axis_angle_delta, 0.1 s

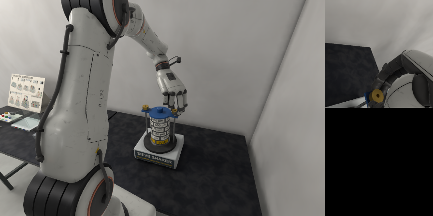R 564 -1 305, 0 -1 -100, -57 -82 0, 22, tips 22 45 176, 33 88 177, 9 89 177, -14 59 82, -31 59 74. Base. Camera -13 -227 671, 77 39 -50, 45 -89 0

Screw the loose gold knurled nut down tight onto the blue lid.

position: -0.2 -0.1 0.0; rotation: 0.02 0.02 -1.00 27.0; gripper: 0.7; thumb: 0.2 2.4 -0.8; index: -0.1 -1.0 -0.3; middle: 0.0 -1.1 -0.4; ring: 0.0 0.0 -0.1; little: 0.0 0.0 -0.2
